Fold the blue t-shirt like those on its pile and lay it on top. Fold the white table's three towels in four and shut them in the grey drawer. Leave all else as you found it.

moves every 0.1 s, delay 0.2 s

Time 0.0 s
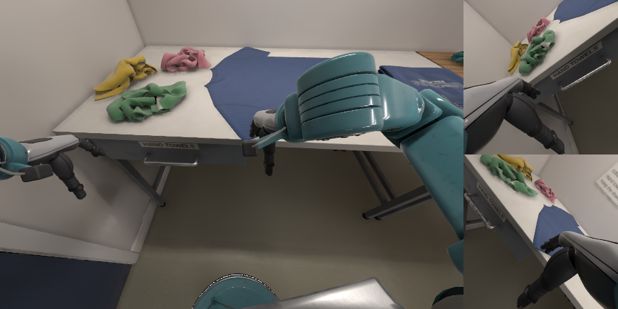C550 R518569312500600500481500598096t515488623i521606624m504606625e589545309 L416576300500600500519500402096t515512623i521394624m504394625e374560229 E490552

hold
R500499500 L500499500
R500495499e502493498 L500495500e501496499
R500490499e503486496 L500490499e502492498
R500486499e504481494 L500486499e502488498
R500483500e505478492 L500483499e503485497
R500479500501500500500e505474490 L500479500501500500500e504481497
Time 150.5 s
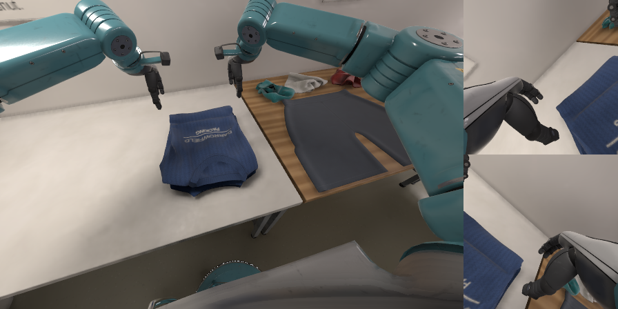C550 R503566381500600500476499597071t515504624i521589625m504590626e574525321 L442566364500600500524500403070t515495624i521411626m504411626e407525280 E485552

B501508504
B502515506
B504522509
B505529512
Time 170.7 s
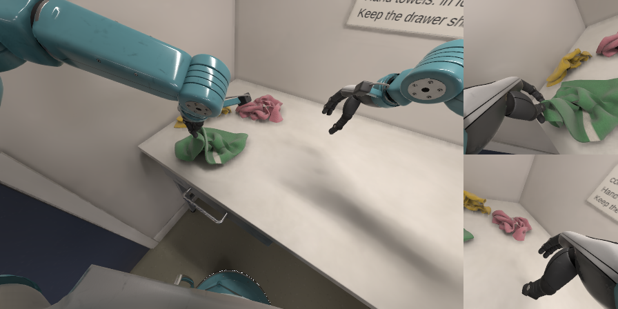C548 R574568345479597510517494598071t515504624i521589625m504590626e625532261 L476570336494599510558511420000t517442619i522431624m505463620e424503307 E510550

R500504480504497509500 L508478499505514502500
R498504481503496508500 L508478499506513502500
R496505482503495507500 L508479499507513501500
R496505483504495507500 L508479499507513501500
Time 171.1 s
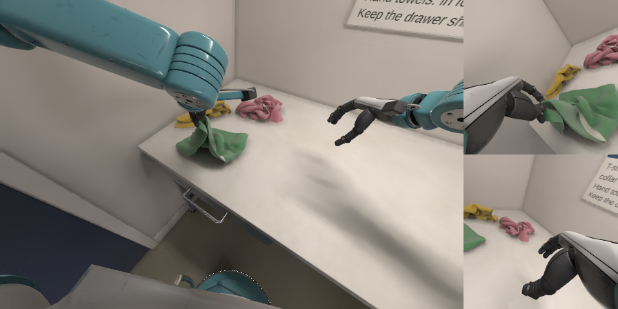C548 R574570336466593515515490598071t515504624i521589625m504590626e631535248 L479560336493598518540519410000t517442618i522431624m505463620e423498304 E510550

R496506483504495507500 L508479498508513501500e493490491
R495506483504495507500 L509480498508513501500e493490491
R495506483504495507500 L509480498507513501500e491492491
R495507484504495507500 L508480499507513501500
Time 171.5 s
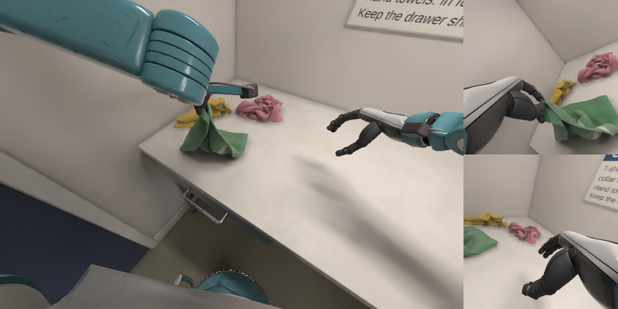C548 R572571328455588517509485599071t515504624i521589625m504590626e634537238 L483551336495595530522530407000t517442618i522432624m505463620e420494301 E510550

R494507485504495508500 L508480499508513501500e488501496
R494507485504495508500 L508481499508513500500
R494508486504495507500 L508482498507513500500
R493508486504495507500 L508482498507513501500
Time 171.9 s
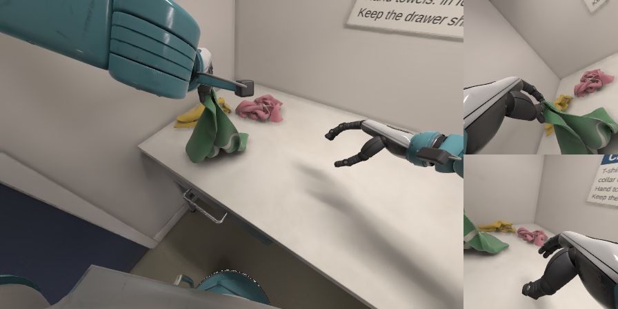C548 R570573322446582518504481598071t515504624i521589625m504590626e636538229 L486543336500592539506539408000t517442618i522432624m505463620e416492297 E510550

R494506489503496506500 L507485499506510501500
R496505493502497504500 L505490500504507500500
R498503496 L503495500502504500500
L501498500501502500500
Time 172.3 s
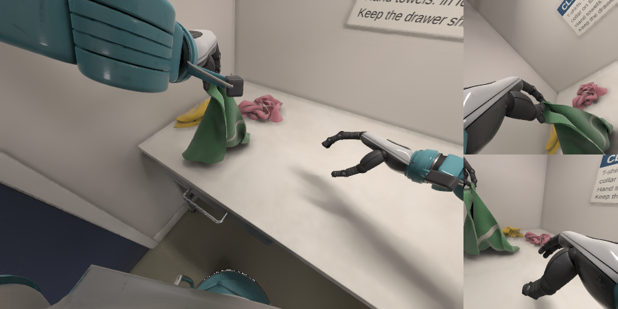C548 R567576317437575519499475597071t515504624i521589625m504590626e636538223 L490535336507587548488549414000t517442618i522432624m505463620e412493295 E510550

hold
hold
hold
hold
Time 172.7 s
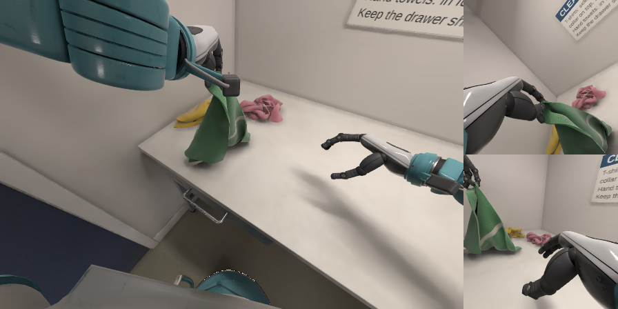C548 R567577316436574519499475597071t515504624i521589625m504590626e636538223 L491534336508587549486550415000t517442618i522432624m505463620e410493295 E510550

hold
R499500501
hold
hold
